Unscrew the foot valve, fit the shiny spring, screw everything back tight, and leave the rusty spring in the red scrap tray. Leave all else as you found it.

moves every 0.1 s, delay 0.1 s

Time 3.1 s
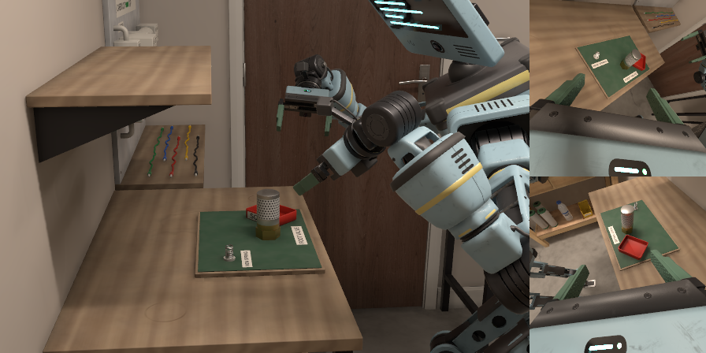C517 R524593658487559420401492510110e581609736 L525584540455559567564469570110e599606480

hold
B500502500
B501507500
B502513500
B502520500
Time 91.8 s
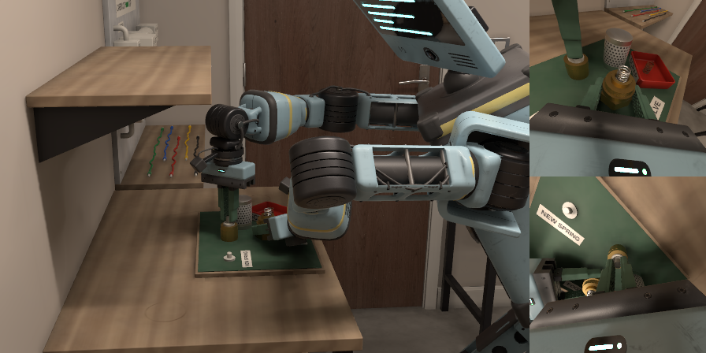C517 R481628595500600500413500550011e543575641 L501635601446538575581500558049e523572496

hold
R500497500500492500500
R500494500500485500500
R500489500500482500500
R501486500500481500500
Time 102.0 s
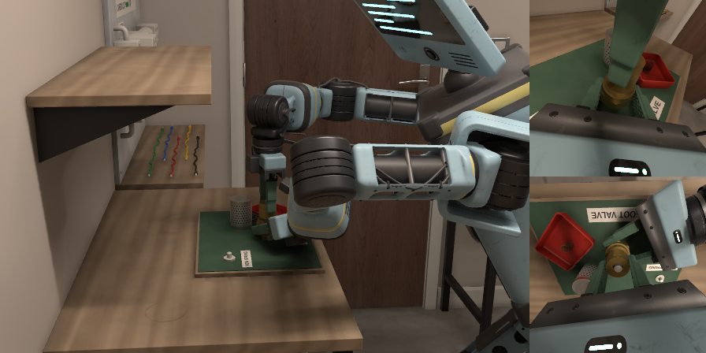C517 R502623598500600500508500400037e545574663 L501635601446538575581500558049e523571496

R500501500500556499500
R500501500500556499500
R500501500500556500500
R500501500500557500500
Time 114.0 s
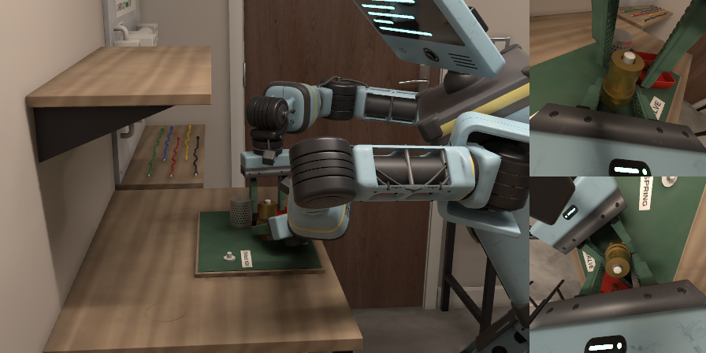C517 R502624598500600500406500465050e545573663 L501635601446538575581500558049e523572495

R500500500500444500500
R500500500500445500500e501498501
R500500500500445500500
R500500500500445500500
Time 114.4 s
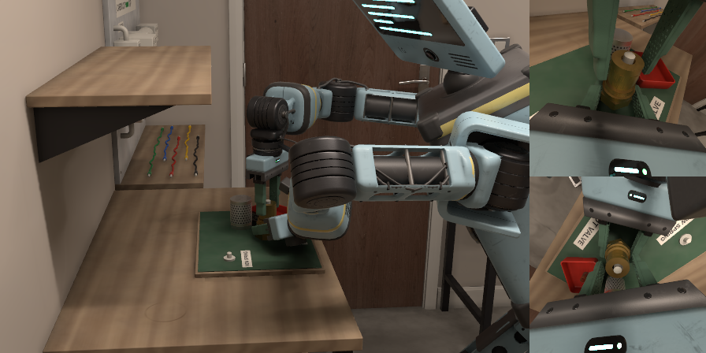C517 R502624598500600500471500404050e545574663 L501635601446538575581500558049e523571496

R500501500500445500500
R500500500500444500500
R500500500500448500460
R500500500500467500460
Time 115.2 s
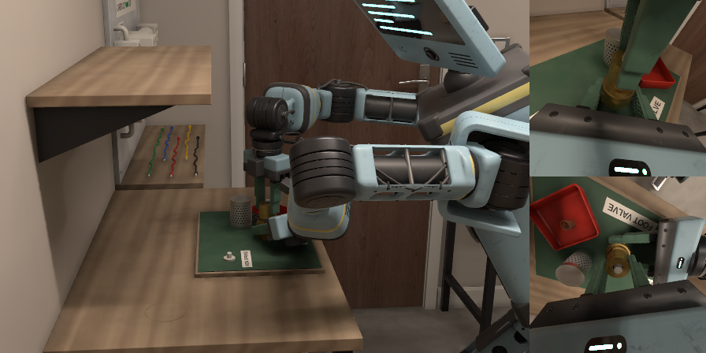C517 R502625598500600500566500425037e545575663 L501635601446538575581500558049e523571496

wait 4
R500500500500523500500
R500500500500546500500
R500500500500555500500
R500500500500555500500
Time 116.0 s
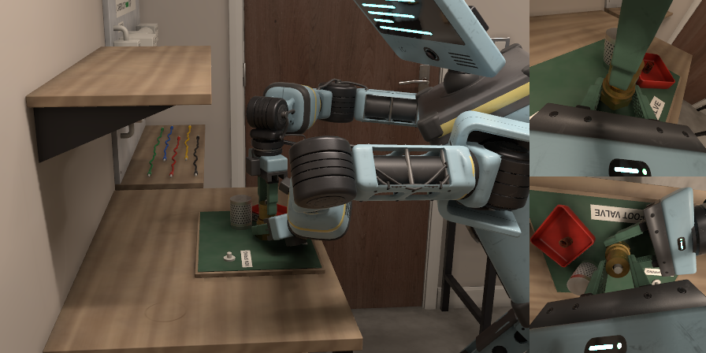C517 R502625598500600500529500404037e545575663 L501635601446538575581500558049e523571496

R500500500500555500500
R500500500500556500500e501494501
R500500500500556500500
R500500500500556500500
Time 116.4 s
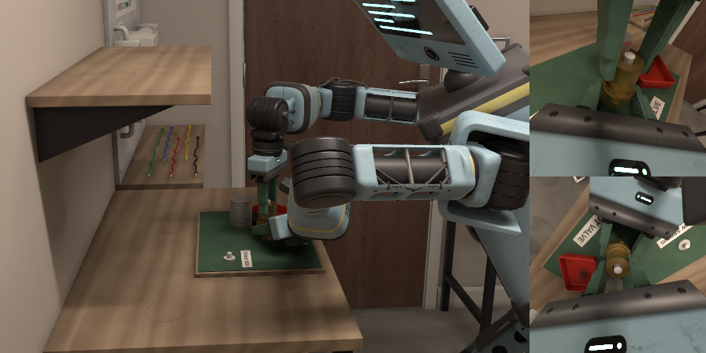C517 R502625598500600500441500419037e545573663 L501635601446538575581500558049e523571496

R500500500500555500500
R500500500500555499500
R500500500500556499500
R500500500500556500500
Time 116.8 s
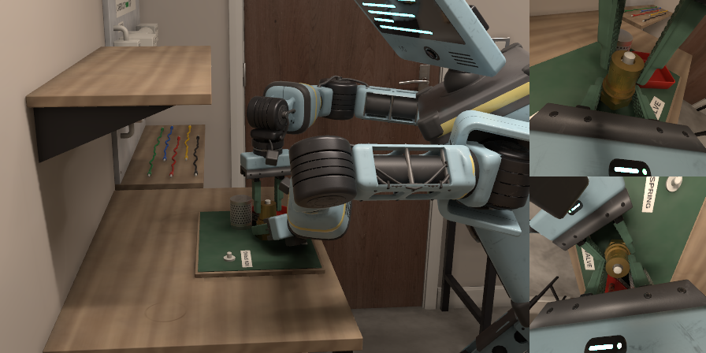C517 R502625598500600500403500477037e545573663 L501635601446538575581500558049e523571496

R500500500500556500500
R500500500500555500500
R500500500499555499500
R500500499499555500500
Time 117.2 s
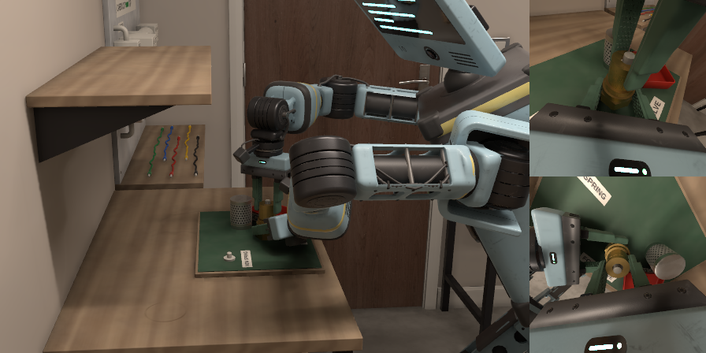C517 R502625598500600500423500564037e545572663 L501635601446538575581500558049e523571496

R500500499500556500500
R500500499500556499500e500495498
R500500500499556499500
R500500500499555500500
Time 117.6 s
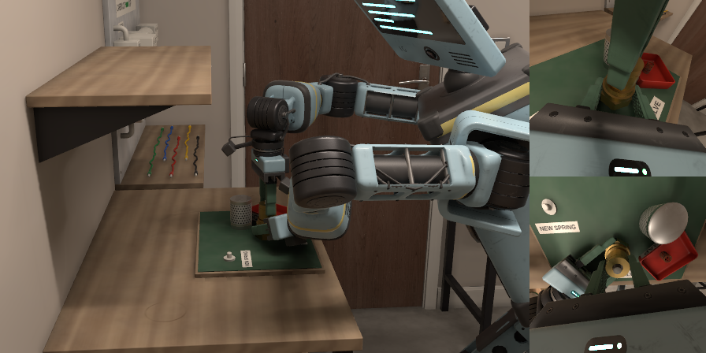C517 R502625598500600501494499600037e545570663 L501635601446538575581500558049e523571496

R500500499499555500500
R500500499499555500500
R500500499499556500500
R500500499499556500500e500494499
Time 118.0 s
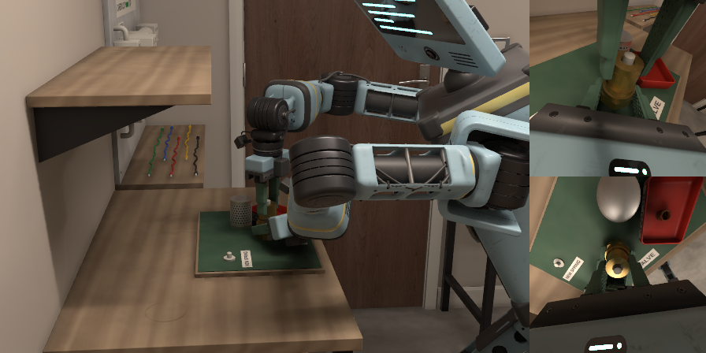C517 R502625598500600501569500572037e545569663 L501635601446538575581500558049e523571496

R500500499499555500500
R500500499499555500500
R500500500500556500500
R500500500500552500500
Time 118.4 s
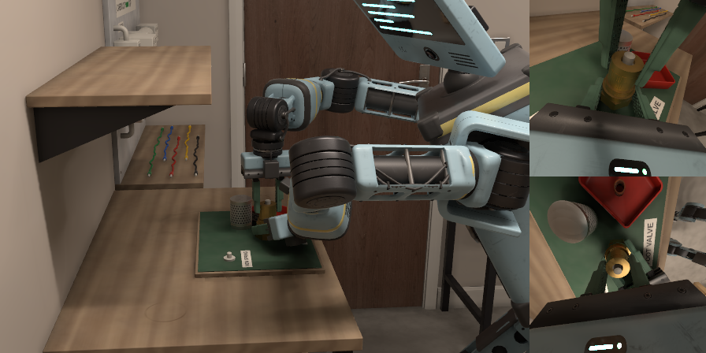C517 R502625598500600500600500499037e546567662 L501635601446538575581500558049e523572495

R500500500500533500500
hold
hold
hold
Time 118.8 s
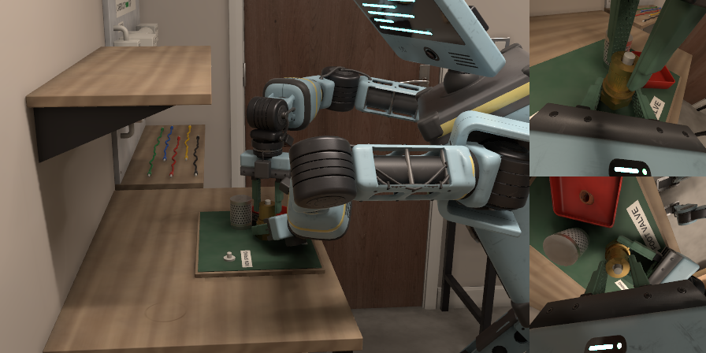C517 R502625598500600500595500470037e546567662 L501635601446538575581500558049e523571496

R500500500500499500513
R500500500500495500500
R500500500500477500500
R500500500500457500500
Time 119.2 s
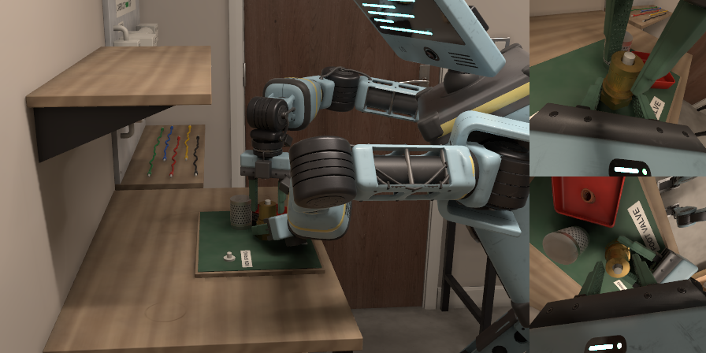C517 R502625598500600500599500484050e546567662 L501635601446538575581500558049e523571496

R500500500500447500500
R500500500500445501500
R500500500500445501500
R500500500500445500500
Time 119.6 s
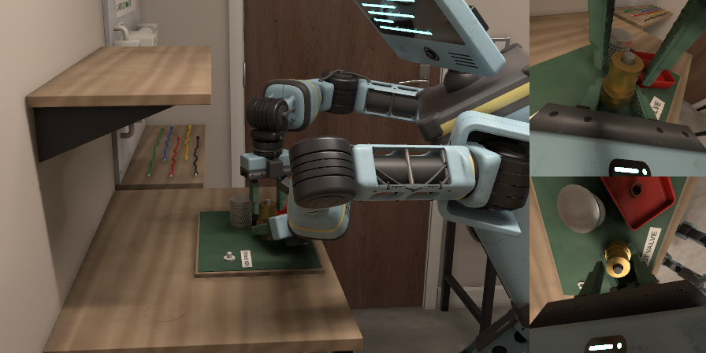C517 R502625598500600500586500551050e546569663 L501635601446538575581500558049e523571496

R500500500500444500500
R500500500500444500500
R500500501500445500500e500499500
R500500500500445500500
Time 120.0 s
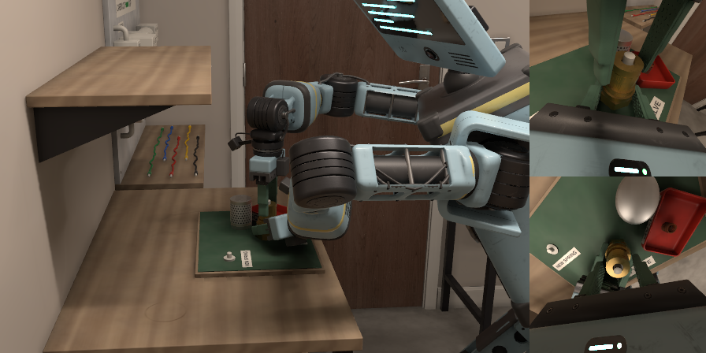C517 R502625598500600500512500599050e545570663 L501635601446538575581500558049e523571496

R500500500500445501500
R500500500500445501500
R500500500500445500500
R500500500500444500500
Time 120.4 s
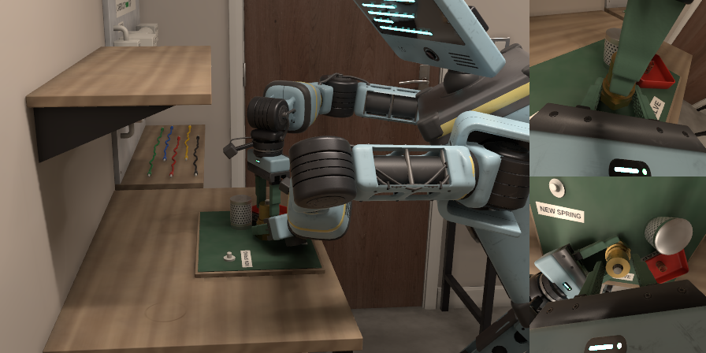C517 R502625598500600500436500577050e545571663 L501635601446538575581500558049e523571496

R500500500500445500500
R500500501500445500500
R500500500500445500500
R500500500500445500500
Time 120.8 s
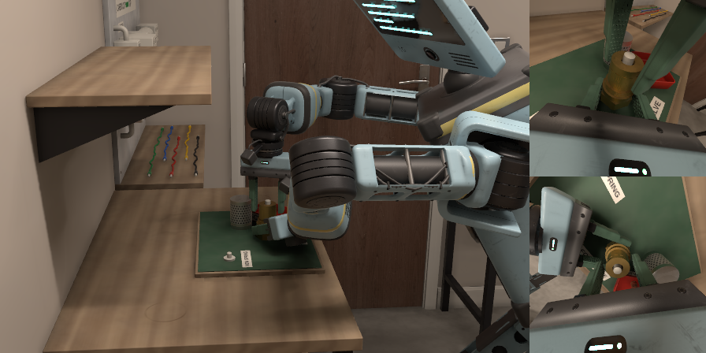C517 R502625598500600500400500506050e545573663 L501635601446538575581500558049e523571496

R500500500500445500500
R500500500500445500500
R500500500500445500500
R500500500499444500500
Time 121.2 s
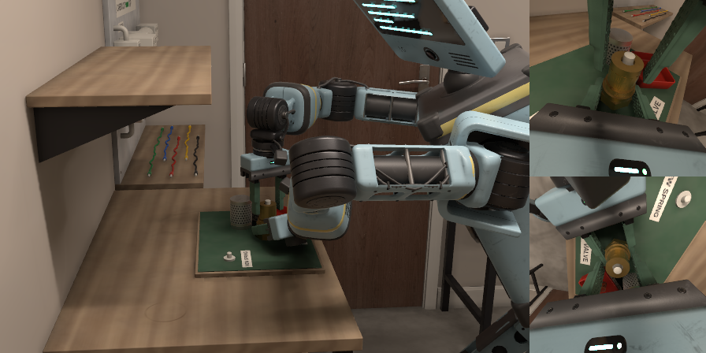C517 R502625598500600500421500439050e545574663 L501635601446538575581500558049e523571496

R500500500499445500500
R500500500500445501500e500498500
R500500500500444501500
R500500500500445500500
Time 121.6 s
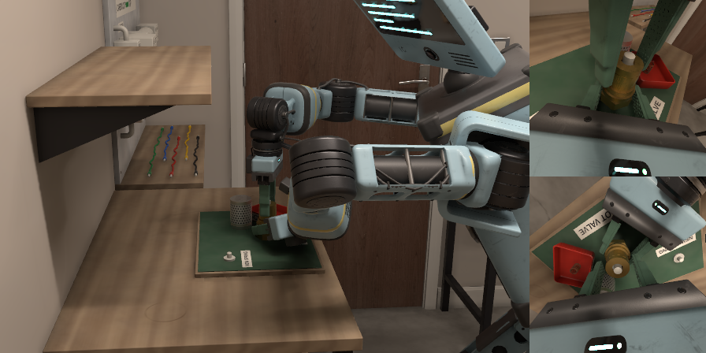C517 R502625598500600500501500400050e545574663 L501635601446538575581500558049e523571496

R500501500500445500500
R500500500500448501460
R500500500500467500460
R500500501501487500460
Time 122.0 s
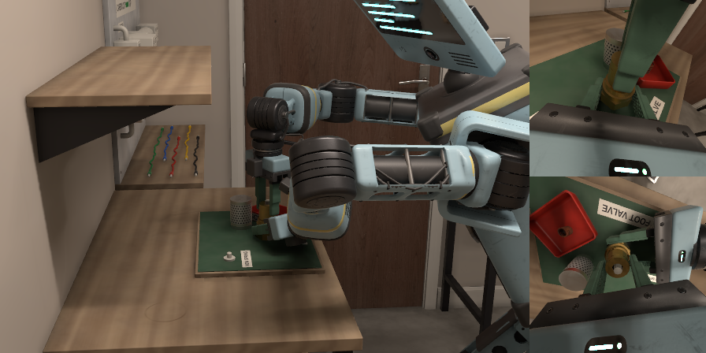C517 R502625598500600499561500421037e545575663 L501635601446538575581500558049e523571496

R500500500
R500500500500500500500
hold
hold
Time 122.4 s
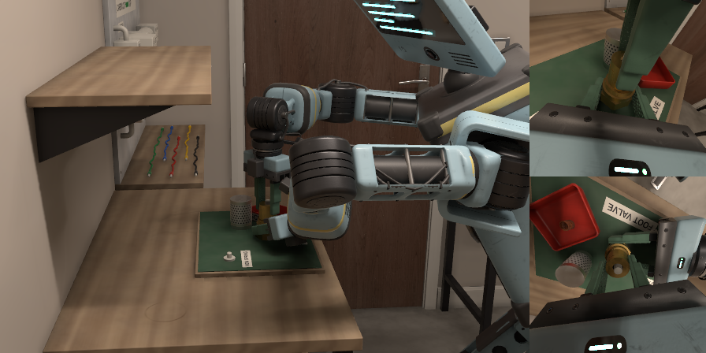C517 R502625598500600500565500424037e545575663 L501635601446538575581500558049e523571496

hold
hold
R500500500500522500500
R500500500500544500500
R500500500500553500500
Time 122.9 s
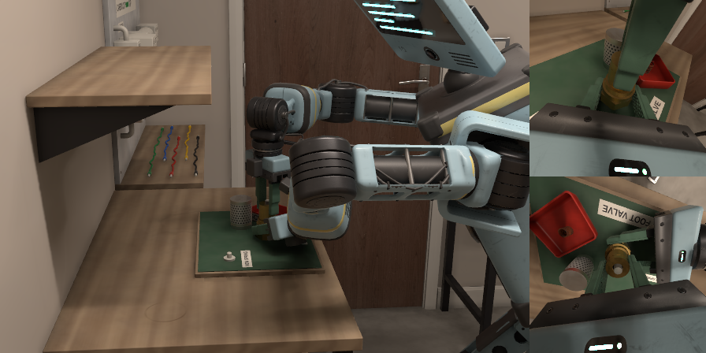C517 R502625598500600500548500412037e545575663 L501635601446538575581500558049e523571496

R500500500500554500500
R500500500500554500500
R500500500500554499500e501496501
R500500500500554499500
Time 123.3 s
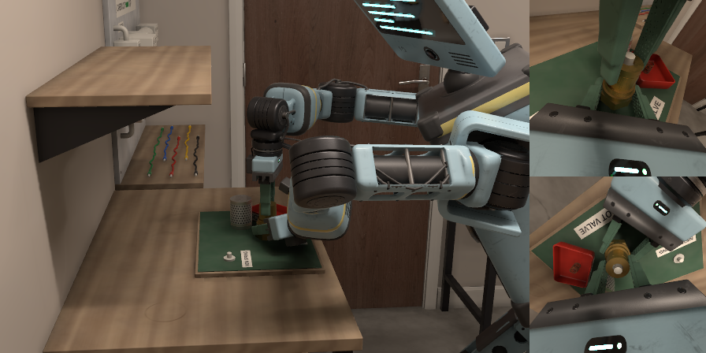C517 R502625598500600500471500404037e545575663 L501635601446538575581500558049e523571496

R500500500500554500500
R500500500500554500500
R500500500500555500500
R500500500500555500500
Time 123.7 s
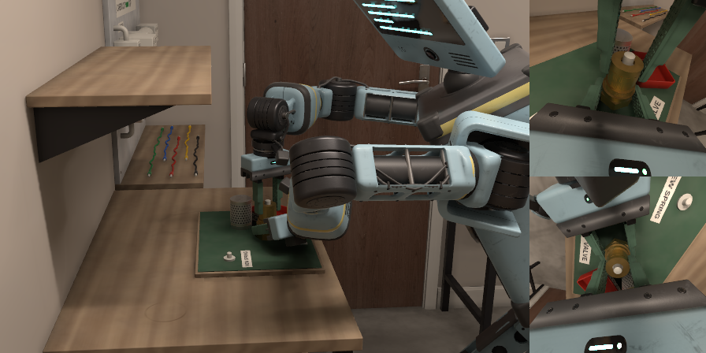C517 R502625598500600500407500462037e545573663 L501635601447538576582500557049e523571495

R500500499499551500500
R500500500499533500500
R500500500500514500500
hold
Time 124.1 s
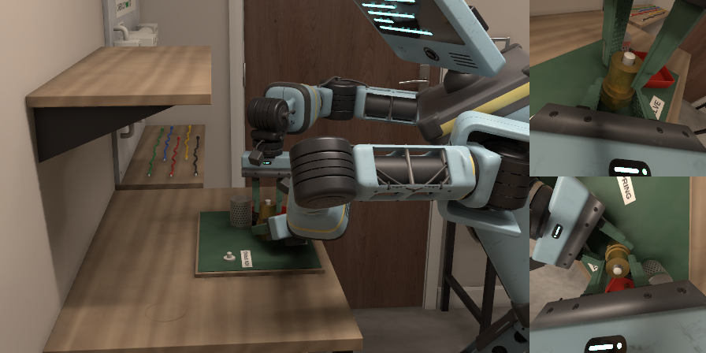C517 R502625598500600500400500509037e545573663 L501635601447538576582500557049e523571495

R500500500
R500500500500501500513
hold
hold
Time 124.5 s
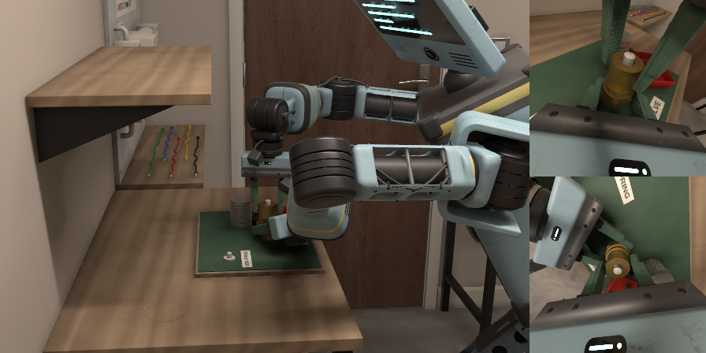C517 R502625598500600500400500510050e545573663 L501635601446538575581500558049e523571496

hold
R500500500500499500500
R500498500500493500500
R500495500500486500500
R500490500500483500500
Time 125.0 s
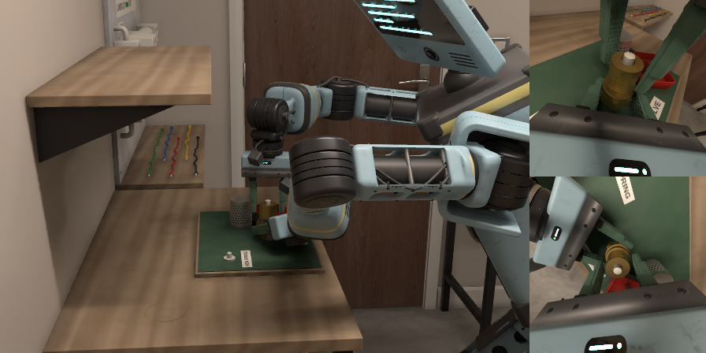C517 R502624598500600500400500503050e545573663 L501635601446538575581500558049e523571496

R500486500500482500513
R498484502500482500500
R495485505500482500500
R490488511500482500500
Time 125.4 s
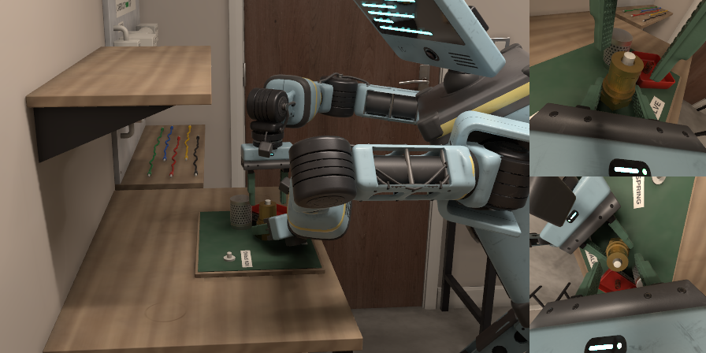C517 R502618599500600500403500477063e545570663 L501635601446538575581500558049e523571496

R485491516500482500500
R482495519500483500500
R481498521500483500500
R481502520500482500500
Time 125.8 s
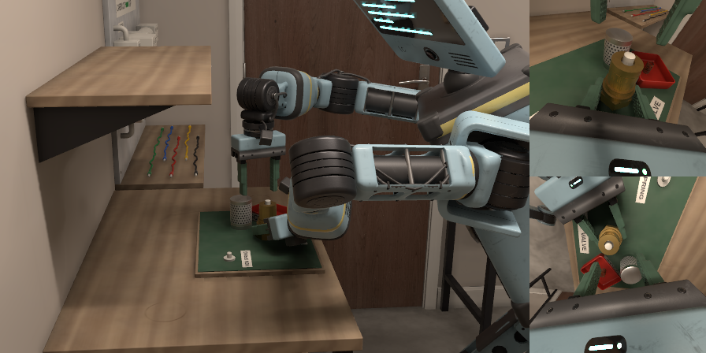C517 R496615605500600500411500455063e546570664 L501635601446538575581500558049e523571496

R482504519500482501500
R485506515500482501500
R489507512500482500500
R494507506500482500500
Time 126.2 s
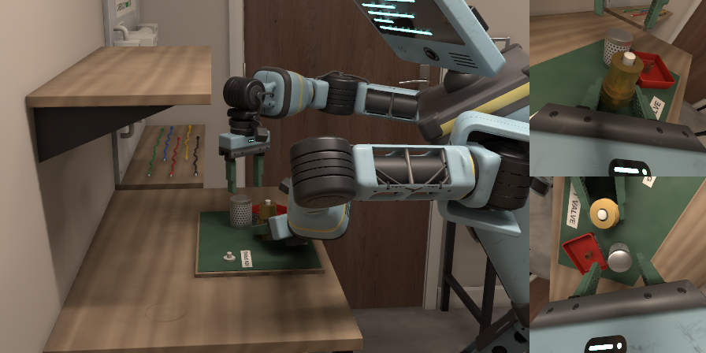C517 R488617613500600500428500431063e546571664 L501635601446538575581500558049e523571496

R497505503500483500500
R499502501500490500500
R500501500
hold
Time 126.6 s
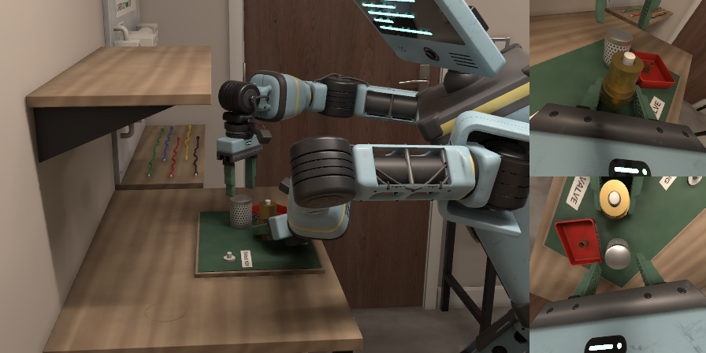C517 R487619614500600500443500418063e545572664 L501635601446538575581500558049e523571496

hold
R500504500
R500508500
R500515500
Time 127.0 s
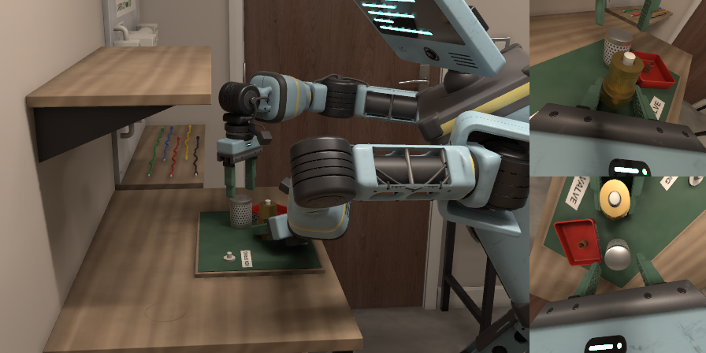C517 R487620614500600500442500418063e545572664 L501635601446538575581500558049e523571496

R500519500
R500517500
R500511500
R500505500
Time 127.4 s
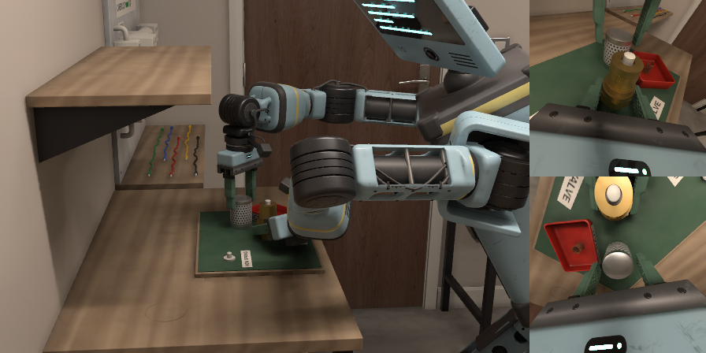C517 R487627614500600500442500418063e545576665 L501635601446538575581500558049e523571496

R500502500
hold
R500500499500499500460
R500500500500499500460
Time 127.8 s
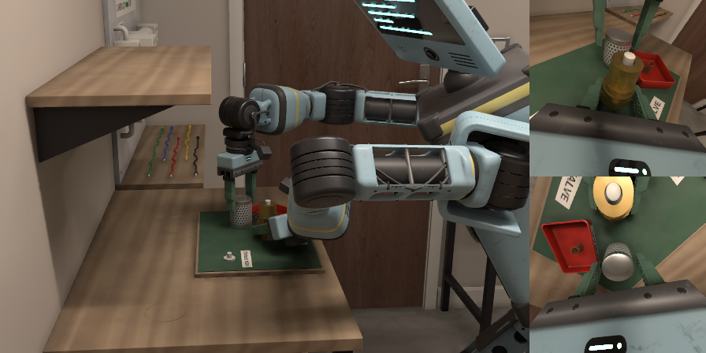C517 R487628614500600500443500418054e545577665 L501635601446538575581500558049e523571496

R500500500500500500460
R500500500500501500490
R500500500500500500490
R500500500500500500490
